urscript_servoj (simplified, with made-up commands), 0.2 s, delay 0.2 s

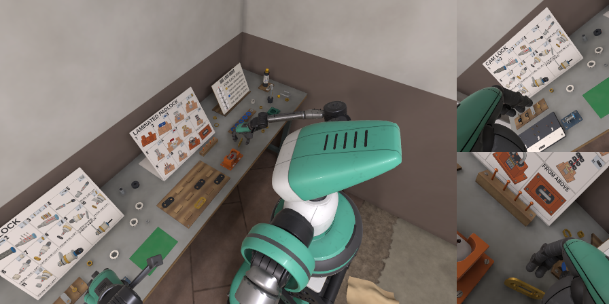R joints 61 77 -77 100 59 -37 30, 518 -377 36, 0 -1 -100, 99 10 0, 50, tips 15 14 124, 24 79 125, 6 80 125, -10 41 66, -22 39 60. L joints -1 67 63 114 81 -111 3, 328 498 381, 0 0 -100, -100 0 0, 96, tips 15 12 123, 21 -106 124, 4 -106 125, -13 -107 122, -28 -104 102. Torso joints 254. Base. Camera 12 469 1127, 37 -52 -77, -82 -57 0
right: servoj([1.0723, 1.3453, -1.3388, 1.7493, 1.0306, -0.6473, 0.5251])
right: rq_move(122)
right: set_thumb([0.015, 0.014, 0.124])
right: set_index([0.024, 0.079, 0.125])
right: set_middle([0.006, 0.080, 0.125])
right: set_ring([-0.010, 0.041, 0.066])
right: set_little([-0.022, 0.039, 0.060])
left: servoj([-0.0242, 1.1651, 1.1048, 1.9876, 1.4108, -1.9334, 0.0514])
left: rq_move(0)
left: set_thumb([0.015, 0.012, 0.123])
left: set_index([0.021, -0.106, 0.124])
left: set_middle([0.004, -0.106, 0.125])
left: set_ring([-0.013, -0.107, 0.122])
left: set_little([-0.028, -0.104, 0.102])
set_torso([0.254])
set_base([0.000, 0.000, 0.0000])

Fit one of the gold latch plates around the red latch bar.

right: servoj([1.0502, 1.3888, -1.3418, 1.8036, 1.0006, -0.6317, 0.5631])
right: set_little([-0.021, 0.039, 0.060])
set_base([0.000, 0.000, 0.0001])
